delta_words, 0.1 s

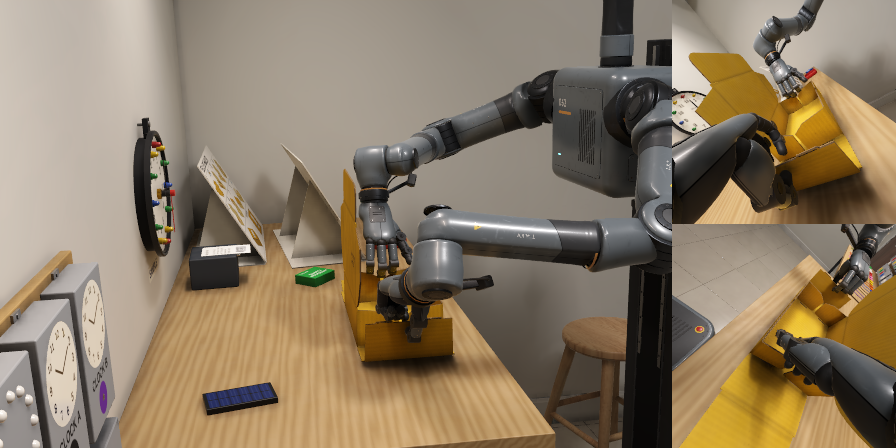R 79 461 1540, -5 96 29, 6 29 -95, 0, tips 66 95 79, 27 81 105, 6 85 111, -16 79 106. L 92 468 1185, -10 94 32, 33 34 -88, 12, tips 17 -25 107, 25 -63 107, 6 -44 74, -13 -40 66. Base. Camera 1331, -1 23 97, 100 5 0

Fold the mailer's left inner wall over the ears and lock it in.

R down 16 away 6 tipaway 3 tipright 2t500500500i500502501m500500500r500506503 L left 2 down 3 near 3 tipnear 6 ccw 4 tipright 3 close 12t503479491i499514491m500500498r500500498 B500500500
